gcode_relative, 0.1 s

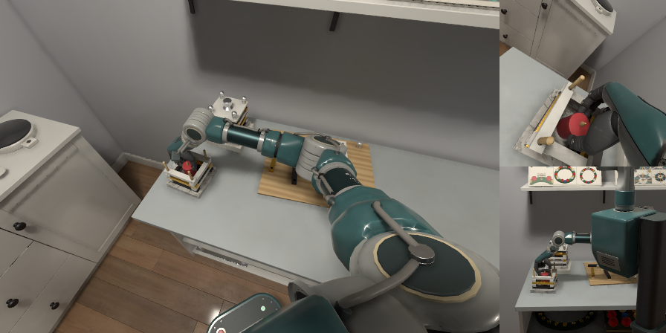R 610 -28 87, -6 -3 -100, 75 65 -7, 37, tips 17 14 125, 20 66 124, 5 66 124, -9 41 66, -22 39 59. Base. Head -26 54. Camera 119 -36 673, 53 -26 -81, -44 -90 0

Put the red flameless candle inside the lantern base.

G91 G1 X0.0 Y0.0 Z0.0 A0.0 B0.0 C0.0 S22.9
M100 (thumb) 0.0 -6.0 1.0
M100 (index) -1.0 -1.0 0.0
M100 (middle) 1.0 -1.0 0.0
